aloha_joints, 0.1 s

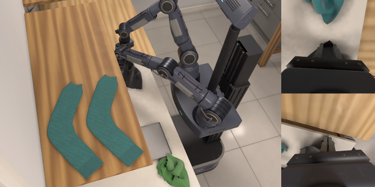R joints 15 19 -15 103 -17 50 51, 393 -415 57, 0 0 -100, -94 -35 0, 3. L joints -54 86 -9 34 -13 68 49, 489 -294 17, 20 -2 -98, -12 -99 0, 32. Torso joints 462. Base. Camera 724 825 1466, -20 -54 -82, -95 30 3
[-0.936, 1.495, -0.152, 0.592, -0.225, 1.195, 0.853, 0.29, 0.257, 0.331, -0.262, 1.805, -0.295, 0.866, 0.892, 0.03, 0.462, 0.000, 0.000, 0.000]

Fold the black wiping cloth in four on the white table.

[-0.934, 1.504, -0.153, 0.591, -0.225, 1.188, 0.854, 0.29, 0.258, 0.331, -0.262, 1.805, -0.294, 0.866, 0.892, 0.00, 0.462, 0.000, 0.000, 0.000]
